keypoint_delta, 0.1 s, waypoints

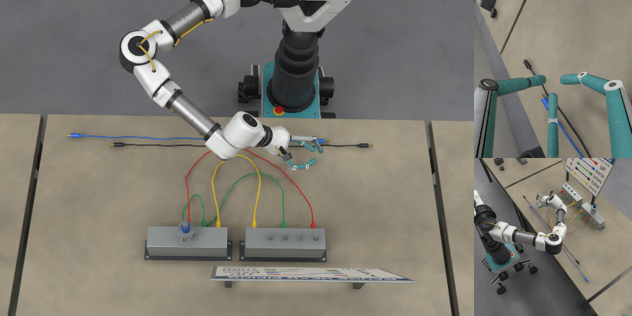R 265 1639 798, 77 64 7, -63 77 -6, 25, tips 0 -19 199, 16 10 199, -17 10 199. Base. Camera 1703, 2 90 43, 100 -2 0

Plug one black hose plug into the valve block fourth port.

R497500500502497499496504499t500499500i501500500m500500500 B483527500
